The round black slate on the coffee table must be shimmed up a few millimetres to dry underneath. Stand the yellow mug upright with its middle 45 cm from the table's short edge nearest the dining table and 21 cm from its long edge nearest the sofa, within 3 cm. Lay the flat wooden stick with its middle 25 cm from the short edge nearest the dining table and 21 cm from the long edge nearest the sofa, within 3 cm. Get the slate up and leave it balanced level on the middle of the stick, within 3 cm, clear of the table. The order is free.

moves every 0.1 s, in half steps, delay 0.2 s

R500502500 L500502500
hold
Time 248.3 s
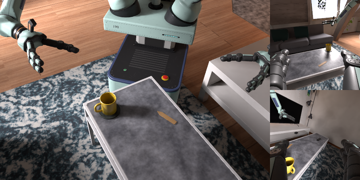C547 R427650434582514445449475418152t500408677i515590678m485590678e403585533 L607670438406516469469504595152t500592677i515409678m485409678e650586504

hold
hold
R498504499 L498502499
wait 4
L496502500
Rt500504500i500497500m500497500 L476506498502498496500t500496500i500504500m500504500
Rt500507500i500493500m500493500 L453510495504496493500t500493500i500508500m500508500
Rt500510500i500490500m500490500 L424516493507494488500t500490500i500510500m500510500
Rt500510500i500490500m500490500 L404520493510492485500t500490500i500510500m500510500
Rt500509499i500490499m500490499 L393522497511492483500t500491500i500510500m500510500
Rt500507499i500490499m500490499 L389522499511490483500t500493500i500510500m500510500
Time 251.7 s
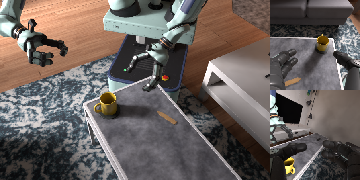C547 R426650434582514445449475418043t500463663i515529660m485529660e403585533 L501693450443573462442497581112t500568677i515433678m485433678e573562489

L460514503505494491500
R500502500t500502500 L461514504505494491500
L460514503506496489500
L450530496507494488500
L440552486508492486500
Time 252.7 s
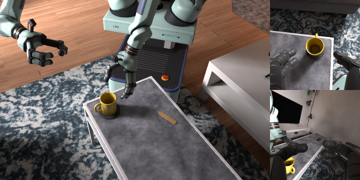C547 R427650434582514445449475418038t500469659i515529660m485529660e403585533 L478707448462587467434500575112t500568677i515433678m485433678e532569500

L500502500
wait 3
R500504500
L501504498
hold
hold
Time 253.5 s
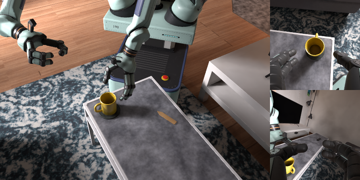C547 R427650434582514445449475418038t500469659i515529660m485529660e403585533 L478708448463587467433500575112t500568677i515433678m485433678e532569500

hold
L494518494t500495500i500504500m500504500e485508503
L486534488i500503501m500503501e471522498
L479546484t500488500i500508501m500508501e464534492
L476550480t500498500i500503500m500503500e462540491
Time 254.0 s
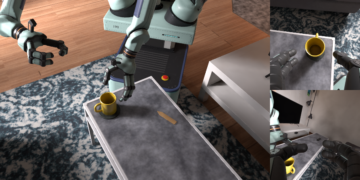C547 R427650434582514445449475418038t500469659i515529660m485529660e403585533 L476711447463587467434500575107t500565677i515436678m485436678e528572499

L476552480t500499500i500505500m500505500e462542491
L478552481i500504500m500504500e465542493
L484542484t500499500i500505500m500505500e471534495
L488532489t500497500e478524499
L492516493t500499500i500501500m500501500e489510503
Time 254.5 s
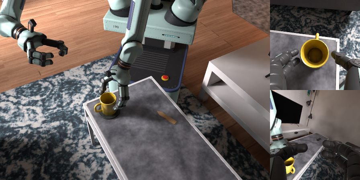C547 R427650434582514445449475418038t500469659i515529660m485529660e403585533 L471724442463587467433500575096t500561677i515443678m485443678e518584496

Lt500492500i500506500m500506500
Lt500501500i500501500m500501500
Lt500498500i500501500m500501500
Lt500496500i500503500m500503500
Lt500491500i500507500m500507500
Lt500489500i500510500m500510500
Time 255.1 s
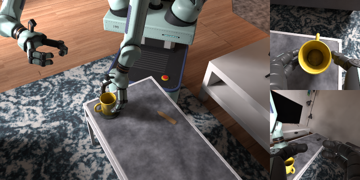C547 R427650434582514445449475418038t500469659i515529660m485529660e403585533 L470725441463587467433500575088t500557677i515446678m485446678e517586496

Lt500489500i500511500m500511500
Lt500498500i500502500m500502500
Lt500493499i500504499m500505499
Lt500484497i500510498m500511498
Lt500478495i500515497m500516497
L500498500
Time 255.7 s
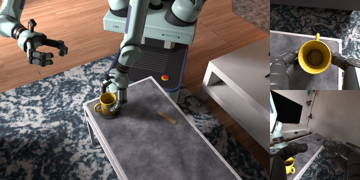C547 R427650434582514445449475418038t500469659i515529660m485529660e403585533 L470725441463587467433500575069t500547677i515456678m485455678e517586497

L500490500t500477495i500518497m500519497
L500480500e508478511
L500472500
L500466500
L500466500
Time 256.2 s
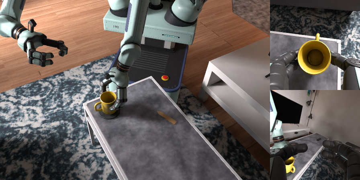C547 R427650434582514445449475418038t500469659i515529660m485529660e403585533 L470722441463587467433500575067t500545676i515456678m485455678e518583498

L500478500
L500492500
hold
hold
hold
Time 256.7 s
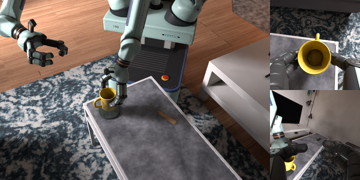C547 R427650434582514445449475418038t500469659i515529660m485529660e403585532 L470717441463587467433500575067t500545676i515456678m485455678e521579499

L517496486500496500500
L537488470500490500500
R500502500 L559480450500486500500
L572478439500484500500
L582484428500480500500
L585490428500478500500
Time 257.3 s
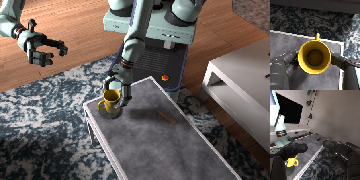C547 R426650434582514445449475418038t500469659i515529660m485529660e403585533 L479714433465587464428500569067t500545676i515456678m485455678e528577494

L585496428500476500500
L584498425500476500500
L584500425498478499500
L586500426498478499500
L586498426500478500500
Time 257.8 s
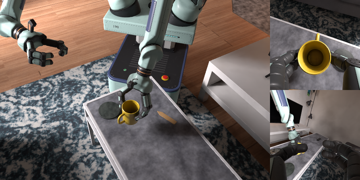C547 R426650434582514445449475418038t500469659i515529660m485529660e403585533 L501712414473587458415500553067t500545676i515456678m485455678e541577484

L586500426500478500500
L586500426500478500500
L582500428498478499500
L578504431497478501500
L566512440499480502500
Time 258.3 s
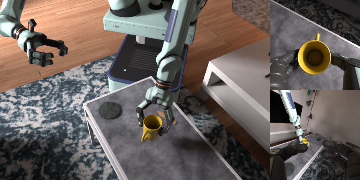C547 R426650434582514445449475418038t500469659i515529660m485529660e403585533 L523712394482587454407500536067t500545676i515456678m485455678e557582475

L548534458500486500500
L527554476
L509560491
L503554499
L499540502
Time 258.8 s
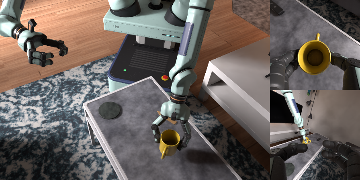C547 R426650434582514445449475418038t500469659i515529660m485529660e403585533 L537720382488587452403500524067t500545676i515456678m485455678e561591467

L499526502
hold
L499504502
hold
hold
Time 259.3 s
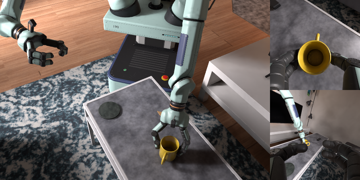C547 R426650434582514445449475418038t500469659i515529660m485529660e403585533 L537727382488587452403500524067t500545676i515456678m485455678e557596466

hold
R521516500504502505500 L500502500t500489498i500509499m500510499
R544530499510504510500 Lt500499500i500501500m500501500
R571542500516504516500 Lt500501500i500499500m500499500
R584554500521506520500
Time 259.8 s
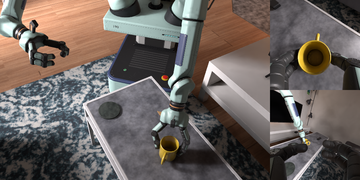C547 R431653434581519444449476418038t500469659i515529660m485529660e406583532 L537727382488587452403500524069t500547676i515456678m485455678e557596466

R596562500522506523500 Lt500499500i500499500m500499500
R598564499522508526500 L501500503t500499500
R599564497523508524500 L503482511t500503500i500496500m500496500
R598562499525508525500 L506460523t500508500i500491500m500492500
R598562499525506525500 L508438536t500513500i500488500m500490500
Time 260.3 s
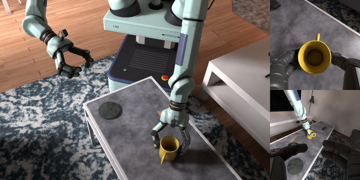C547 R455669433572544446448482417038t500469659i515529660m485529660e419573528 L537726383488587452403500524073t500549676i515454678m485453678e557594467

R598562499522508526500e584474471 L513426543t500498500i500503500m500503500
R599564497522508526500 L524426547503500504500t500489500i500511500m500510500
R597560498522508526500 L538436548508500507500t500488500m500512500
R576548498517506518500 L542460536511500508500t500490500i500510500m500511500e615454519
R551532498511504513500 L539480525510498510500t500491500i500510500m500510500e616480508
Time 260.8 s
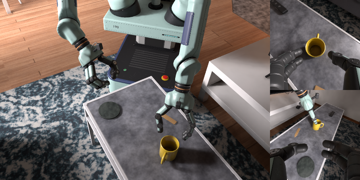C547 R481685433556568454446488417038t500469659i515529660m485529660e440569519 L542708394486587453403497524069t500547676i515455678m485455678e566576477

R535528498509502509500 L536490522511498513500t500489500i500511500m500511500e625494504
R537524499509502509500 L542488518511500513500t500489500i500511500m500512500e625500509
R537524499509502509500 L538490518511500513500t500489500i500510500m500511500e615506510
R537526499509504509500 L536492517511500513500t500496499i500503499m500503499
R539526499509504509500e545500488 L539492516511500513500t500489497i500509498m500508498
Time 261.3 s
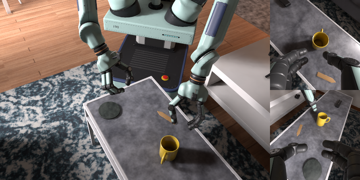C547 R492693432548578459445491417038t500469659i515529660m485529660e453569514 L552703400478589461404486522038t500532677i515470678m485471678e594574478

R539528499509502509500e542504489 L541492517511498513500t500498500i500502500m500502500
R539526499509502509500e547504489 L540490519511498513500t500497500i500502500m500503500
R539528499509504509500e556506489 L540492519511500513500t500492498i500507499m500507499
R544530499510504510500e566508488 L544492519511500513500t500499500i500501500m500501500
R548534499511502513500e579512488 L549490522513500514500t500503502i500498501m500498501
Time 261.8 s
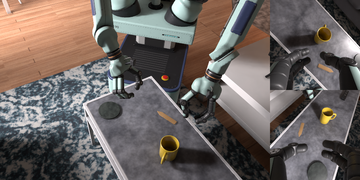C547 R502699432541584465443493418038t500469659i515529660m485529660e465571510 L562700405468590469406473519025t500524675i515476677m485477677e617579482

R551534498511502513500e589514491 L550488525515498515500t500506502
R553536499511504513500e594518494 L552490526514498517500m500497501
R554538497511506513500e596524495 L548490524514500517500
R556538498513504514500e597528498 L549490522514500517500
R557538499513504514500e596534500 L549492522515498515500
